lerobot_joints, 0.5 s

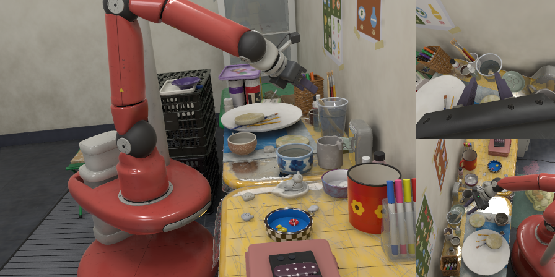R joints -17 -2 19 120 62 33 -84, 393 386 670, 20 73 -65, 97 -26 1, 40. Torso joints 140. Camera 1093 -564 1010, -72 59 -37, 66 74 -12
{"j1.pos": -17.4, "j2.pos": -1.7, "j3.pos": 19.4, "j4.pos": 120.5, "j5.pos": 61.5, "j6.pos": 32.8, "j7.pos": -83.9, "grip.pos": 36, "t1.pos": 139.8}

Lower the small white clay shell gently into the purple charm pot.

{"j1.pos": -15.0, "j2.pos": -9.0, "j3.pos": 15.6, "j4.pos": 124.4, "j5.pos": 43.6, "j6.pos": 57.7, "j7.pos": -92.2, "grip.pos": 38, "t1.pos": 139.8}
